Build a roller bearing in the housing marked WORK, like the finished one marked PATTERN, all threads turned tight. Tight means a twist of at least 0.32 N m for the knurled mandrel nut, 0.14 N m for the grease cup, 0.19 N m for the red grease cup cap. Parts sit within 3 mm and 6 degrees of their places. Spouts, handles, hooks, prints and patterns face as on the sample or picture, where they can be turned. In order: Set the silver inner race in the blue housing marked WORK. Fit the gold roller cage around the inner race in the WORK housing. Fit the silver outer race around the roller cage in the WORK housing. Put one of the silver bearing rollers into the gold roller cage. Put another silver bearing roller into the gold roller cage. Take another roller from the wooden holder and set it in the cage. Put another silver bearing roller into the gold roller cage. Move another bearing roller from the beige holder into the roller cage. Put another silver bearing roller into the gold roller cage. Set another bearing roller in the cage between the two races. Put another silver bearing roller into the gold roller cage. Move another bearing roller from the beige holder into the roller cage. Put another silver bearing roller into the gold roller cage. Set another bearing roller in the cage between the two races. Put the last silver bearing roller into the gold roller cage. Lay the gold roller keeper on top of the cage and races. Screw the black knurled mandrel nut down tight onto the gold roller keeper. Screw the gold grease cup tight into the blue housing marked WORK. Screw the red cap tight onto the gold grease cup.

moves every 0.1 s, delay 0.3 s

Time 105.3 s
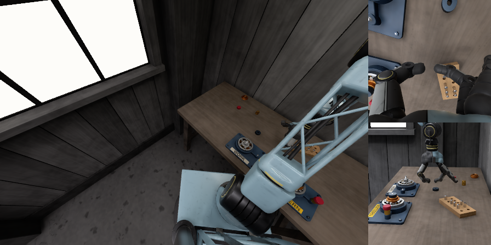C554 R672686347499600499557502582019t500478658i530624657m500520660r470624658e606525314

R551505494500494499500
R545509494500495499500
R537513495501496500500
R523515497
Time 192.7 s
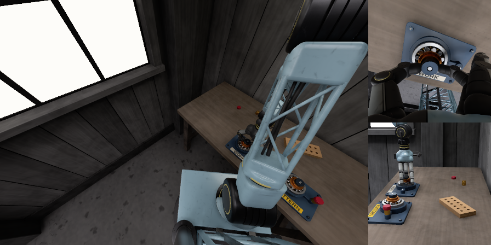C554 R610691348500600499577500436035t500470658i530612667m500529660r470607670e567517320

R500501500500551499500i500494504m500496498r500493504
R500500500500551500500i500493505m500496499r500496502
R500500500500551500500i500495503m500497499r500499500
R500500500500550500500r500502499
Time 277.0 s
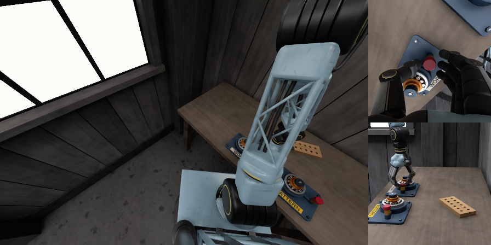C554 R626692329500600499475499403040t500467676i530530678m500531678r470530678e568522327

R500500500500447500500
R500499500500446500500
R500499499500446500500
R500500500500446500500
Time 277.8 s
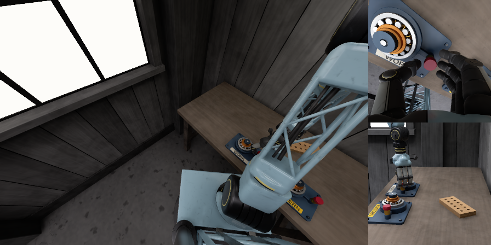C554 R626692329500600499598499479040t500467676i530530678m500531678r470530678e582516312

R500499500500486500500t500506500i500495500m500494500r500494500
R500499500500495500500t500509500i500492500m500491500r500491500
Rt500511500i500490500m500489500r500489500
Rt500512500i500489500m500499500r500489500
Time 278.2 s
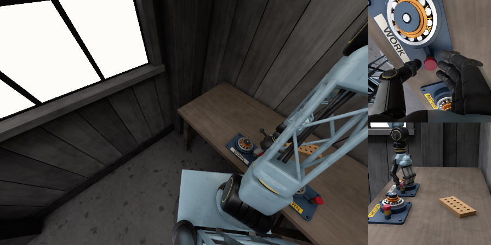C554 R626692329500600499595500530038t500468676i530529678m500530678r470530678e587515307

Rt500505498i500499499m500495498r500498499
R500501500t500515493i500497497m500488495r500496497
Rt500524488i500493496m500481493r500492495
R501500500500502500500t500526487i500491496m500480493r500490495
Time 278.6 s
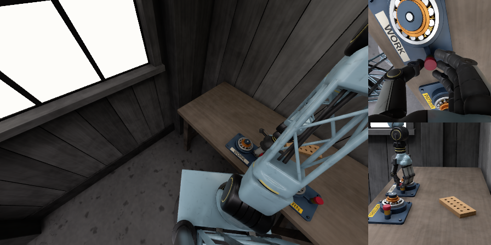C554 R626691329500600499595500532028t500476677i530518678m500528680r470518679e587515307

R501500501500511500500t500527487i500491497m500477493r500491497
R502500501500521500500m500476493
R502499501500534500500t500525489
R502499501501545500500i500499500m500475492
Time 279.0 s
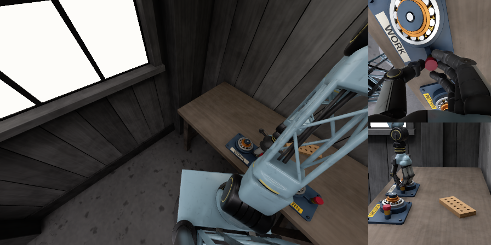C554 R625692329500600499596500529026t500479675i530512674m500528679r470510673e587515307

R502500501501552500500t500524489
R502500500500555500500
R502500501500555500500
R504500503500552500500
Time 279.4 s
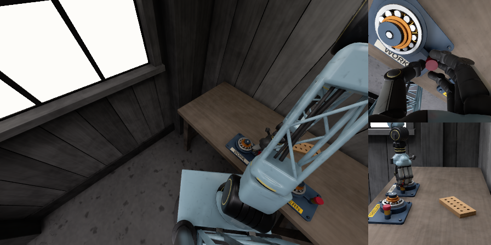C554 R625692329500600499597500476026t500479675i530508673m500529679r470506673e584516310

R505500502500546500500m500473491
R506500501500540499500
R506500500500533499500i500506503m500472490
R507500499500527499500t500523489i500506503m500477493
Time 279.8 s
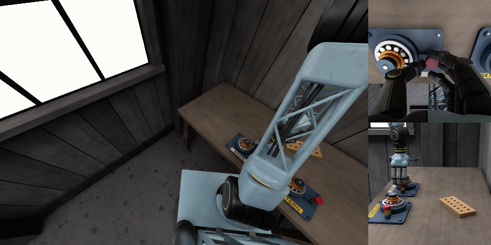C554 R624692329499600499555500416024t500481674i530504671m500529679r470506673e578517317

R506500498500520499500
R506500498500514500500
R506500497500509500500
hold
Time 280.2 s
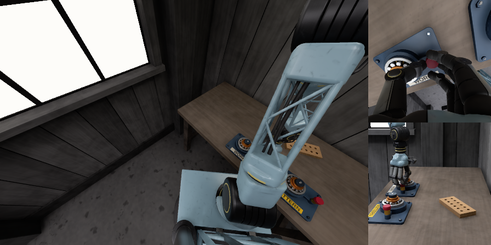C554 R625692330500600499516499401024t500482674i530500669m500529679r470506673e573519322

hold
Rt500517492i500506503m500482495
Rt500506498i500502501m500494499
Rt500499500i500501500m500501500
Rr500501500
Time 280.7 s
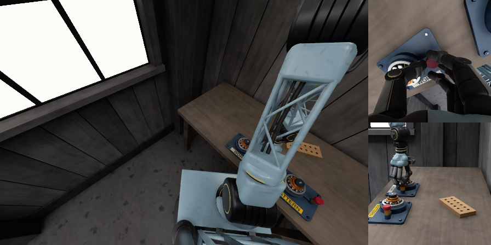C554 R625692330500600499508499400024t500482674i530500669m500530680r470506673e572520323

Rt500501499i500502500m500501500r500502500
Rt500501499i500502501m500502500
Rt500500499i500504501m500504500r500504500
Rt500495500i500514504m500505499r500512502
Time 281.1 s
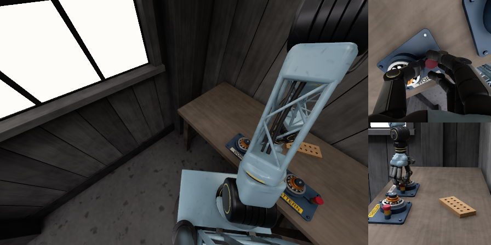C554 R625691330500600499507499400029t500478675i530500669m500530680r470506673e572520323

Rt500490500i500523506m500506499r500519504
Rt500486501i500524507m500505499r500520505
Rt500490501i500518505m500503499r500515503
Rt500495501i500511503m500500499
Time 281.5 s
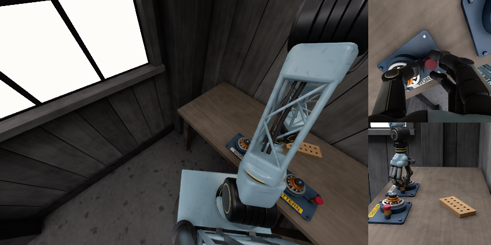C554 R626692330500600499506499400037t500474675i530509671m500534679r470514674e572520323

Rt500499500i500506501m500498499
Rt500501500m500497500r500502500
Rt500501500i500502500m500497500
Rm500497500
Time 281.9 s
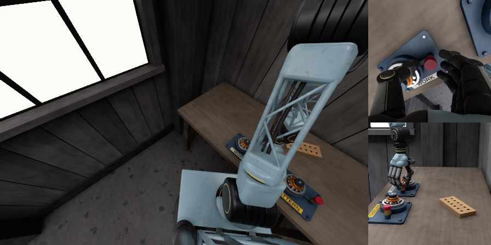C554 R626692329500600499506499400050t500464676i530531678m500537678r470532678e572520323

hold
R500499500
R500492500
R499484500
R499476499
R500471500
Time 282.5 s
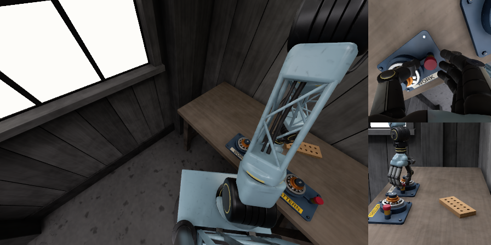C554 R626691329500600499506499400046t500465676i530533678m500534678r470533678e572520323

R500470500
R499471500
R500475500
R501481500
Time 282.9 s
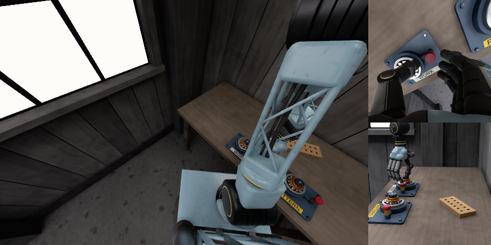C554 R626680329500600499506499400046t500465676i530533678m500534678r470533678e565515316

R500490500
hold
R500501500
hold
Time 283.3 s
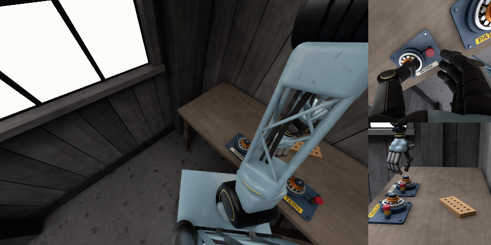C554 R626671329500600499506499400046t500465676i530533678m500534678r470533678e559510305

hold
hold
hold
hold
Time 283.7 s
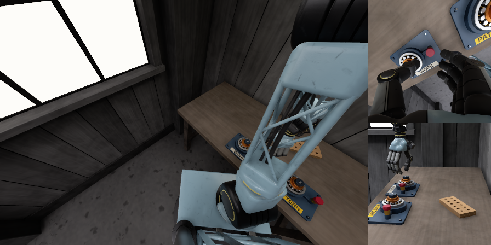C554 R626671329500600499506499400046t500465676i530533678m500534678r470533678e558510305

hold
hold
hold
hold
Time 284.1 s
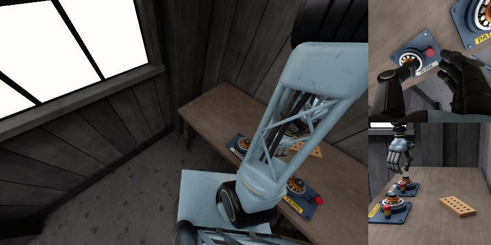C554 R626671329500600499506499400046t500465676i530533678m500534678r470533678e558510305

hold
hold
hold
hold
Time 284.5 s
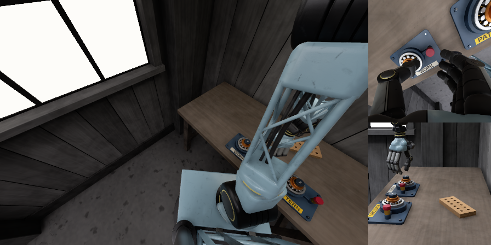C554 R626671329500600499506499400046t500465676i530533678m500534678r470533678e558510305

done
